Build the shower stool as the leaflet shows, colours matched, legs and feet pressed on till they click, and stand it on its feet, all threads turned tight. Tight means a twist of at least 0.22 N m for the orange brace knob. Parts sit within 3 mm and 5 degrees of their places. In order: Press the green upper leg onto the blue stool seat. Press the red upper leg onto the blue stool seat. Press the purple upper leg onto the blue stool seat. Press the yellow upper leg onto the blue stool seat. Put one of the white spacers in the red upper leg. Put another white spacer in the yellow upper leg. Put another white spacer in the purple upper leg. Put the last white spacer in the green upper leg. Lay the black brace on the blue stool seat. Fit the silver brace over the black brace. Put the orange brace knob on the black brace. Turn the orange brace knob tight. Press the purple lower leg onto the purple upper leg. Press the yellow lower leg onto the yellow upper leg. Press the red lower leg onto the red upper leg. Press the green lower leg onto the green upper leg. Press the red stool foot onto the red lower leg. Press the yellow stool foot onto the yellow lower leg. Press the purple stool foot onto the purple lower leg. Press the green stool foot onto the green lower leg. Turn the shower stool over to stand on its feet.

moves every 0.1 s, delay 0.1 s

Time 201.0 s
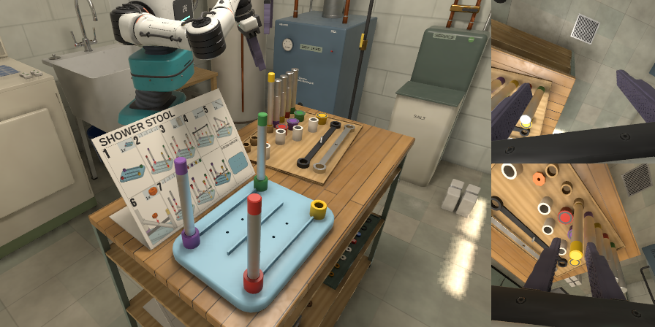C533 R515586538533594507477500597038e477544463 L525572629500600500515500599128e470502679

R503508501
hold
R500500500
hold
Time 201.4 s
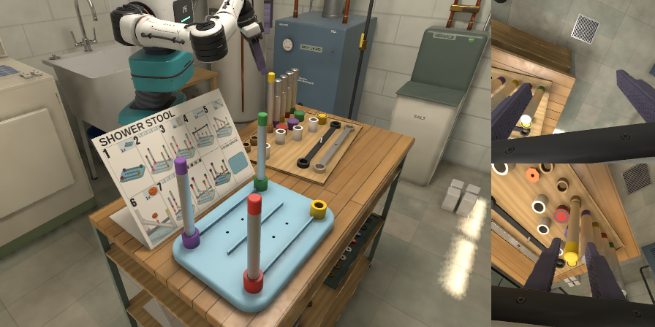C533 R517590540533594508477500597038e478546464 L526572629500600500515500599128e470502679

R500501500
R502506501
R504513501
R507518502
R508521502
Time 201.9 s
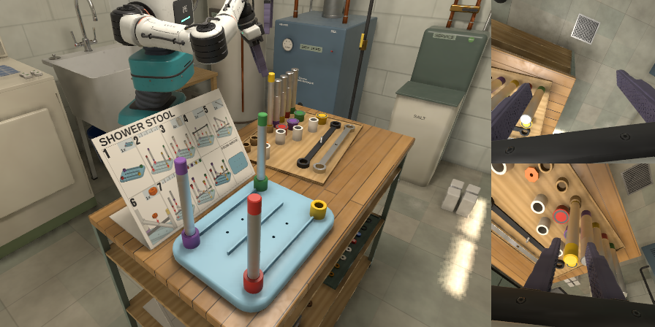C533 R518592540533594508477500597038e478548464 L525572629500600500515500599128e470502679

R508523502
R508523502500500500500
R507523502
R507522502
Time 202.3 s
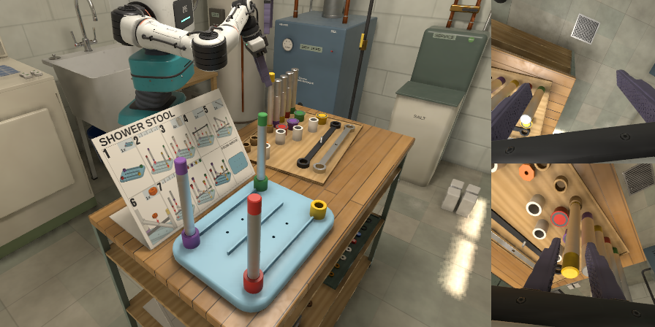C533 R521602541533594508477500597038e478553465 L526572629500600500515500599128e470502679

R508522502
R508522502
R506519502
R505514502
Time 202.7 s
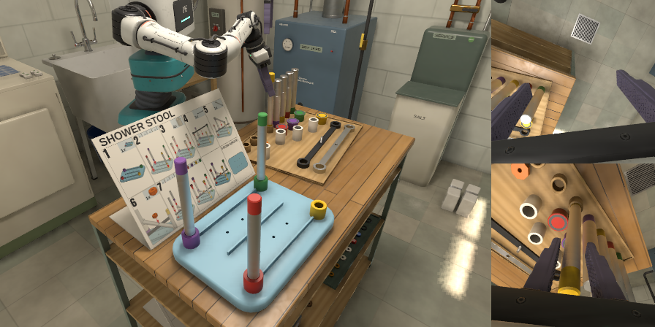C533 R525612542533594508477500597038e478558466 L526572629500600500515500599128e470502679

R503507501
R501502500
hold
R500500500500500500462
hold
